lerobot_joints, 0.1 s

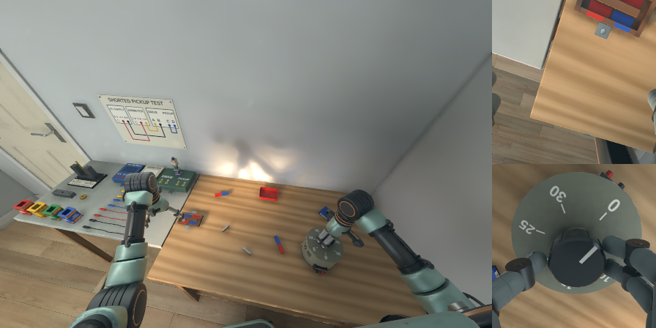R joints -9 42 119 43 -103 -91, 367 -370 146, 0 0 -100, -35 94 0, 48, tips 0 -33 145, 12 32 147, -12 32 147. L joints 24 6 90 6 -114 90, 529 272 158, 0 0 -100, 0 -100 0, 126, tips 0 75 145, 12 -74 147, -12 -74 147. Torso joints 822. Base. Camera 136 -13 791, 74 -10 -67, -14 -99 0
{"right_j1.pos": -8.7, "right_j2.pos": 42.3, "right_j3.pos": 119.0, "right_j4.pos": 42.8, "right_j5.pos": -103.0, "right_j6.pos": -90.9, "right_grip.pos": 38, "right_thumb_x.pos": 0.0, "right_thumb_y.pos": -32.7, "right_thumb_z.pos": 145.1, "right_index_x.pos": 11.5, "right_index_y.pos": 32.1, "right_index_z.pos": 146.6, "right_middle_x.pos": -11.5, "right_middle_y.pos": 32.2, "right_middle_z.pos": 146.6, "left_j1.pos": 24.0, "left_j2.pos": 5.7, "left_j3.pos": 90.0, "left_j4.pos": 5.7, "left_j5.pos": -114.0, "left_j6.pos": 90.0, "left_grip.pos": 100, "left_thumb_x.pos": 0.0, "left_thumb_y.pos": 75.1, "left_thumb_z.pos": 145.4, "left_index_x.pos": 11.5, "left_index_y.pos": -74.1, "left_index_z.pos": 146.5, "left_middle_x.pos": -11.5, "left_middle_y.pos": -74.1, "left_middle_z.pos": 146.5, "t1.pos": 822.2, "forward.pos": 0.0, "left.pos": 0.0, "turn_left.pos": 0.0}

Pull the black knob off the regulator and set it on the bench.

{"right_j1.pos": -8.8, "right_j2.pos": 42.0, "right_j3.pos": 118.7, "right_j4.pos": 42.4, "right_j5.pos": -102.6, "right_j6.pos": -91.2, "right_grip.pos": 31, "right_thumb_x.pos": 0.0, "right_thumb_y.pos": -28.2, "right_thumb_z.pos": 145.1, "right_index_x.pos": 11.5, "right_index_y.pos": 28.5, "right_index_z.pos": 146.5, "right_middle_x.pos": -11.5, "right_middle_y.pos": 29.7, "right_middle_z.pos": 146.6, "left_j1.pos": 24.0, "left_j2.pos": 5.6, "left_j3.pos": 89.9, "left_j4.pos": 5.6, "left_j5.pos": -113.9, "left_j6.pos": 90.0, "left_grip.pos": 100, "left_thumb_x.pos": 0.0, "left_thumb_y.pos": 75.2, "left_thumb_z.pos": 145.4, "left_index_x.pos": 11.5, "left_index_y.pos": -74.1, "left_index_z.pos": 146.5, "left_middle_x.pos": -11.5, "left_middle_y.pos": -74.1, "left_middle_z.pos": 146.5, "t1.pos": 822.1, "forward.pos": -0.2, "left.pos": 0.0, "turn_left.pos": 0.0}
